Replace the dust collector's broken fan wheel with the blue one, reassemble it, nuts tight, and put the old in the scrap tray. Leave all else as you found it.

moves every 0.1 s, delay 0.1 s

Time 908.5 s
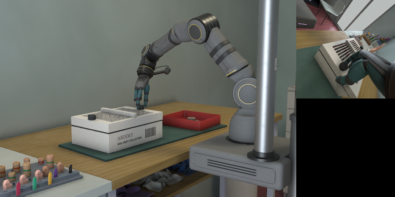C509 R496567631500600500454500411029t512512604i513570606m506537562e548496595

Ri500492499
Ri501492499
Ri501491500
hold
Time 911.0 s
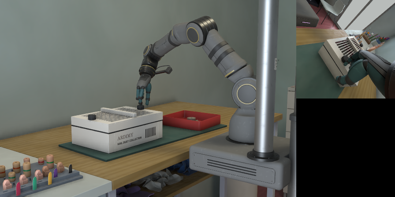C509 R498567637500600500454500411025t512512604i513563605m506537562e547498599

R507500495
R506500494i501507500
R505500493i501508500
R504501492i500509500
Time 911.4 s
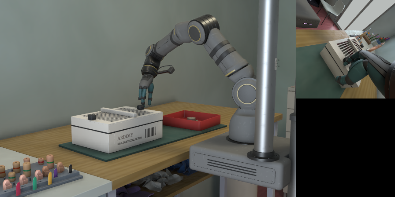C509 R500567636500600500454500411025t512512604i513563605m506537562e549497598

R502501492
R500501491i499510500
R499500491i499511500
R500500491
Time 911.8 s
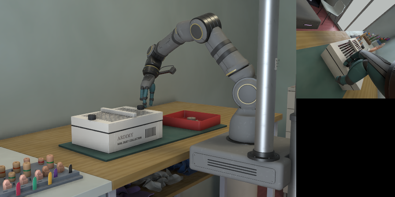C509 R501567635500600500454500411025t512512604i514563605m506537562e550495597

R505500489i498512500
R503500487i497512499
R496500482
R486500483i499499500
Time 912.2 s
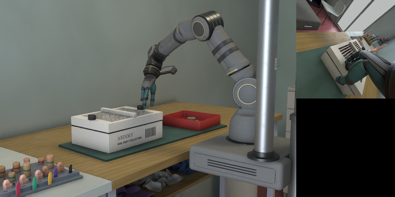C509 R502567631500600500454500411031t512512604i512574605m506537562e551494595

R476500487i501493500
R475500493i501492500
R481500497i501495500
hold
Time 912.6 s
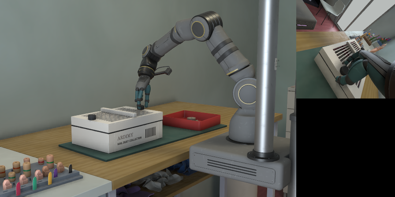C509 R496567627500600500454500411028t512512604i513568605m506537562e550494594

hold
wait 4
Ri500501501
Rt500495501i499506501
Rt501487501i500514501
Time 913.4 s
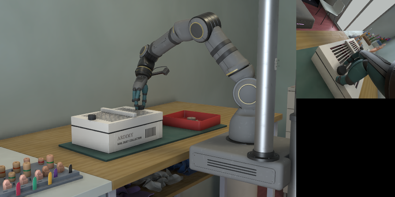C509 R494567627500600500454500411028t512512604i513568606m506537562e549495594

Rt500481500i500518499
Rt501483498i501515497
Rt500489498
hold
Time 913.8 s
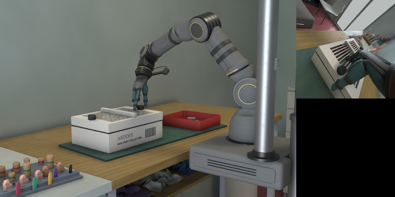C509 R494567627500600500454500411056t513493604i513586605m506537562e549495594

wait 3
R500502501t500505501i499495499
R500505501t500509500i499489492
R500507501t500512495i500488490
R499508501t500513489i500489487
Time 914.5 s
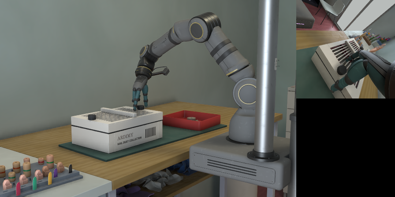C509 R494567627500600500454500411051t513494604i512579604m506537562e549495594

R499507501t500512487i501490492
R500506501t500511491i500496496e495503499
R500504501t500505496i500497499
Rt500503498i500498500
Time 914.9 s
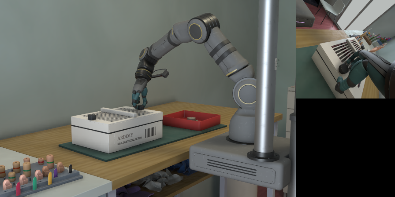C509 R494570627500600500454500411029t513510592i513566592m506537562e548496595

Rt500503499
Rt501510498i502491498m500500499
Rt500502500i500498500m499500500
Rt501507499i501492498m500500499
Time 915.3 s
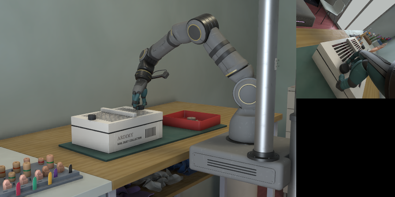C509 R494570627500600500454500411022t513515590i514563591m506537562e547496594

Rt500497501i500499501m500500501
Rt500501501i500496501
R500500500500501500500t500502500i500496501
Rt501504500
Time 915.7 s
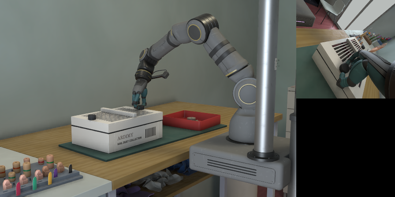C509 R494570627500600500454500411017t513518591i514558591m505537562e547496594

R501500500500500500500t501504500i500500499
R501499501t501500500i500499500
Rt501508497i502491496m500500499
Rt501516493i503483491m500500497
Rt502522490i504479487
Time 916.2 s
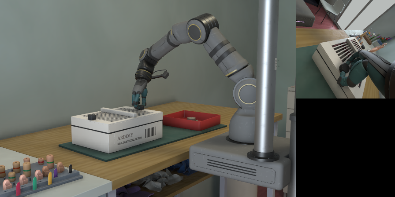C509 R494570627500600500454500411012t514522590i515555591m505537562e547496594

Rm500500497
Rt503522489i505478487m500500497
hold
Ri504478486m500500497
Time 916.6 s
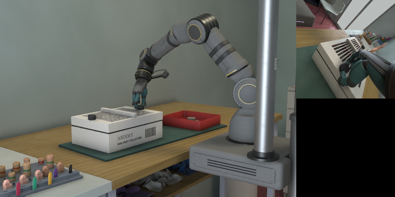C509 R494570627500600500454500411011t514522591i515555592m505537558e547496594

hold
hold
R500500500500507500500m500500498
R501500500500514500500
R501500500500524500500
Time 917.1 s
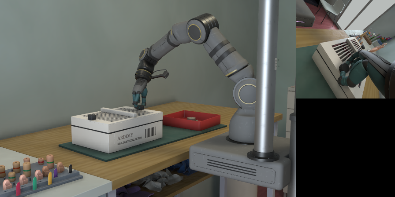C509 R494570627500600500453500412011t514522591i515555592m505537555e548496594

R501500500500531500500m500501498
R501500500500536500500
R501500500500539500500
R501500500500540500500
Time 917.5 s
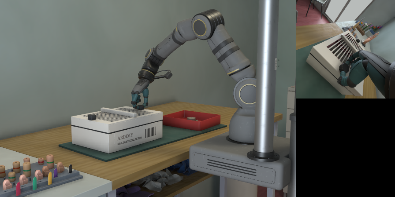C509 R494570628500600500431500428011t514522591i515555592m505538553e552492591

R501500500500540500500
R501500500500540501500
R501500500500540501500
R500500500500540501500
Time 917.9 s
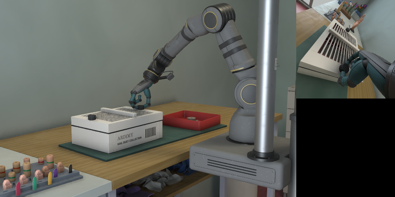C509 R494570628500600500408500462012t513522591i515555592m505538553e560487587

R500500500500540500500
R500501499500540500500
R500501499500540500500
R501501499500540500500
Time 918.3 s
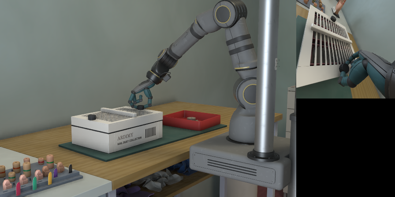C509 R494570628501600500400501502012t513522591i515555592m505538553e569484583

R500501499500538500500
R500500499500537501500
R499500499500535501500
R499500499500535501500
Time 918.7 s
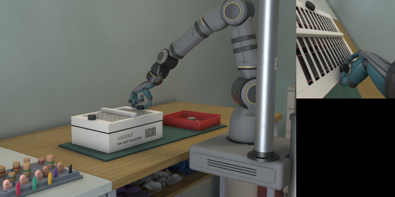C509 R495570628502600500409502541011t511523591i515555592m505538553e574483581

R498500500500536501500e494501489
R498500500501538501500
R498500501502540501500
R498500501502541501500
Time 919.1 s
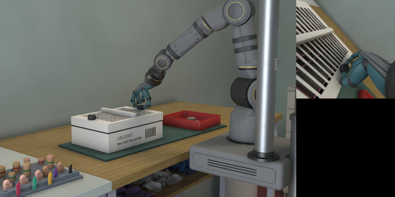C509 R495570627501600498430502571011t510523591i515555592m505538553e574483579

R498500501502541501500t509521488
R498500501501537500500
R498500501501530500500
R499500501500523500500
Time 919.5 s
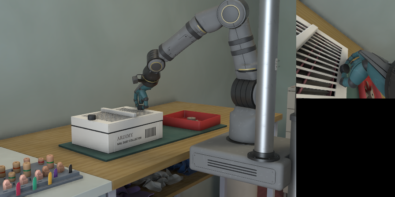C509 R495570627500600499463500593011t509523591i516555592m505538553e567484572

R499500501500518500500
R499500501500516500500
R500500501500496500500
hold
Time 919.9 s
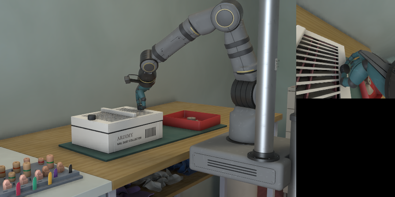C509 R495570627500600500484500599011t509523591i516555592m505538553e562486568

Rt510522487
hold
hold
Rt505512494i501488494
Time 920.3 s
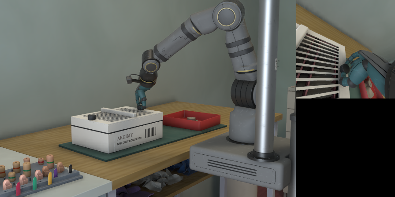C509 R495570627500600500477500597011t511523591i516555592m505538553e564485570

R499500501500501500500t499500500i500499500
Rt500499500i500501500
Rt500498500i500502500
R500500501500500500500t500497500i500502500
Rt500497500i500503500
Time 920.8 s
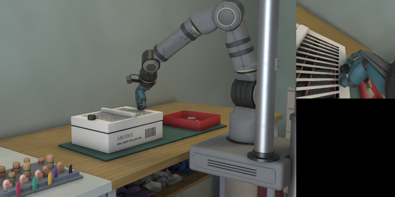C509 R495570627499600500477500597013t510521591i516556592m505538553e564486569

R500500501t501491499i499508499m500499504
R500499501t501488501i498513500m500500505
R500493501t502485506i498516506m500500505
R500486501t501491505m500500505
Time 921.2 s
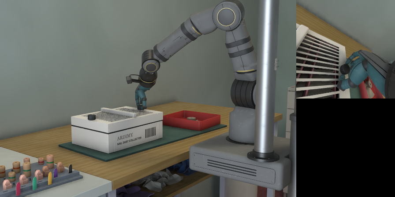C509 R494570627499600500477500597025t511513591i515564592m505537556e564486569

R500477501t501495504i499506504m500499504
R501469500t501498502m500499504
R507458497
R514451493500500499500
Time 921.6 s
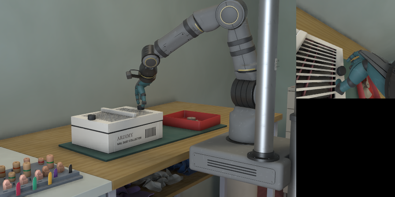C509 R494565627499600500477500597040t512503597i513576598m505536561e568484572

R520448491
R522451490
R520459492
R516469493
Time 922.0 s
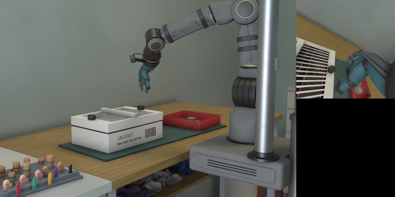C509 R499550624500600500476500597040t513503598i513576598m505536562e582482585

R510481496
R505490498
hold
hold
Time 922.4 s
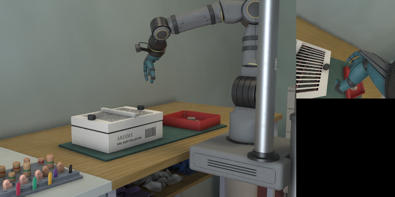C509 R503542622500600500476500597040t513503598i513576598m505536562e589484592

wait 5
R500501501
hold
hold
hold
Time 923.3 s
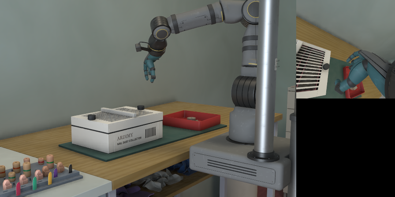C509 R503542622500600500477500597040t513503598i513576598m505536562e589484592

hold
hold
hold
hold
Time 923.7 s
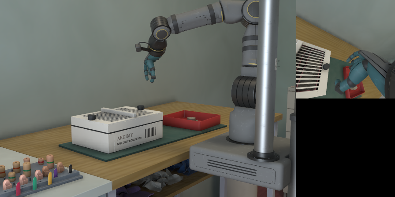C509 R503542622500600500477500597040t513503598i513576598m505536562e589484592

hold
hold
hold
hold
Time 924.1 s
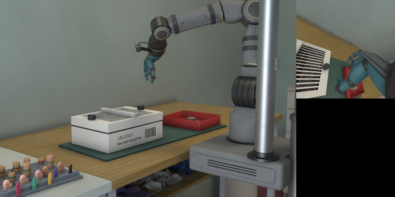C509 R503542622500600500477500597040t513503598i513576598m505536562e589484592

done
